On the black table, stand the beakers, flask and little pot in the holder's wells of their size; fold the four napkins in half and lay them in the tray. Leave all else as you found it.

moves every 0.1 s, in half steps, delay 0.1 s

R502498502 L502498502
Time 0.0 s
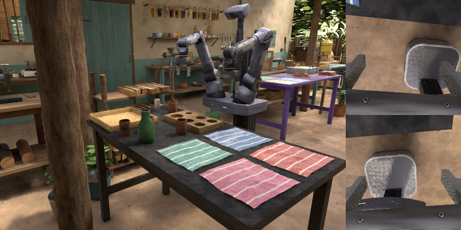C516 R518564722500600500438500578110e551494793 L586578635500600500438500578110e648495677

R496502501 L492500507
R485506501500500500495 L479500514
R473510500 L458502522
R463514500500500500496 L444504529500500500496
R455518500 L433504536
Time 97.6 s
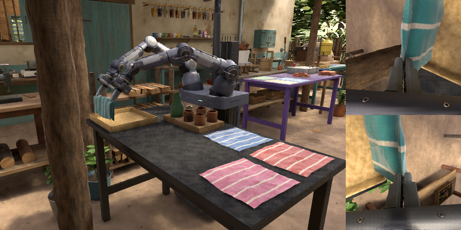C516 R381586637450577460440436453002e458508713 L413586597450577460560564548002e517520632

R499538485 L501538486
R502540490500498502500 L504540491
R506532499 L507532497
R512526509500500500500 L515526507
R518520512 L520522513
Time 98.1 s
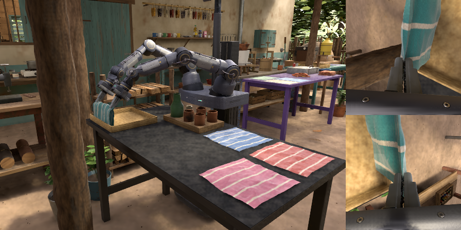C516 R381596635449576460440436452002e457513710 L413596595450577460560564548002e516524632

R521518515 L521516515
R521514515 L523516515
R523516515 L523514515
R523514517 L523514515
R523514517 L523516517
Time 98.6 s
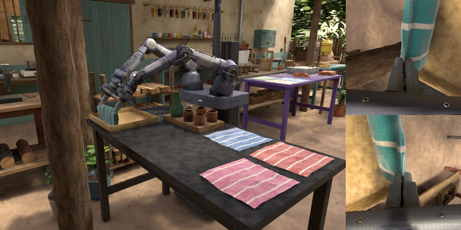C516 R386601639450577460440436452002e459509709 L418601599450577460560564547002e517519634

R521516515 L523516515
R521518515 L521516515
R521518515 L521518515
R521516515 L521518515
R521518515 L521518515
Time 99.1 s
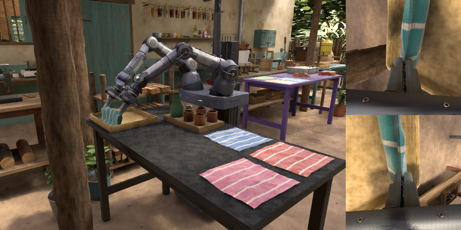C516 R391606643450577460440436452002e462506706 L423606603450577460560564548002e516516639

R521518515 L522520513
R519518515 L521520515
R519520515 L520520513
R516520512 L516518510
R514520509 L516520510
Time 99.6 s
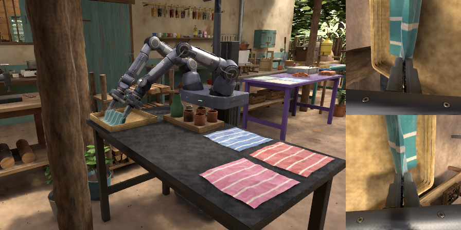C516 R396611647450577460440436452002e466506700 L428611607450577460560564548002e515515644

R514518509 L516520510
R516520512 L514518511
R514520509 L514518509
R514518509 L514520509
R512516509 L513516507
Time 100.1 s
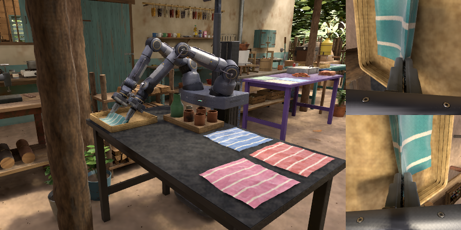C516 R399617649450577460440436452002e469508694 L431617609450577460560564547002e514517650

R511512506 L511512506
R507508504 L509508506
hold
hold
hold
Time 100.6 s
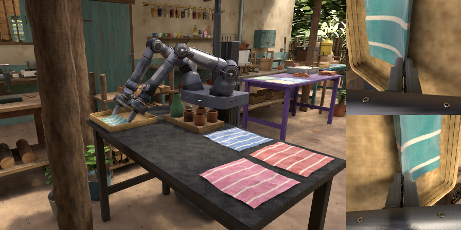C516 R401620650450577460440436452002e470509692 L433620611450577460560564547002e513518653

R502498500500500500514 L502498498500500500514
hold
hold
hold
hold
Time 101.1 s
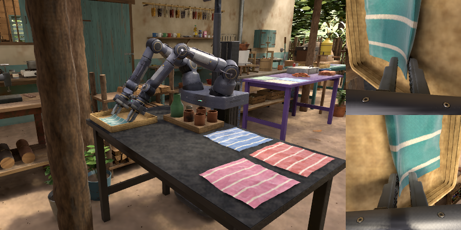C516 R401620650450577460440436452016e469509692 L433620610450577460560564547016e513518652

hold
R504498501
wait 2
R504496501 L505496503
R507492504500500500503 L509494506502500500503
R512488509 L512488509
